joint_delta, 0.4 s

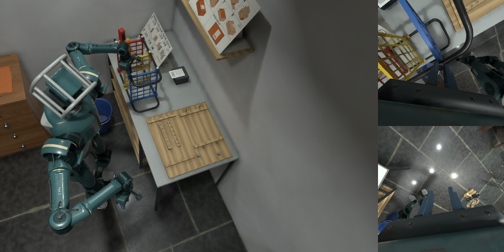R joints 116 70 -117 125 -95 94 -118, 368 -344 366, 3 -27 -96, -16 -95 26, 36. L joints 107 131 -95 129 88 -94 -14, 194 499 359, 16 -3 -99, -21 -98 0, 14. Torso joints 502. Base. Camera 537 -702 1854, 6 51 -86, 98 13 14

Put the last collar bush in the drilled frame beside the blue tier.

R500498500499501500501500 L496501484496490516495486 B500500500
